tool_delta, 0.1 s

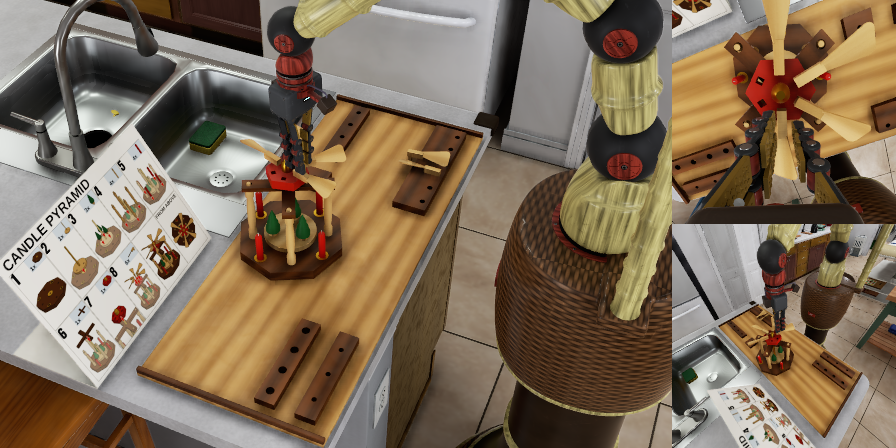R -69 1121 1311, 3 100 -1, 67 -1 74, 17. Base. Camera 1385, 0 70 71, 100 0 0

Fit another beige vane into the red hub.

R496522472500500497509
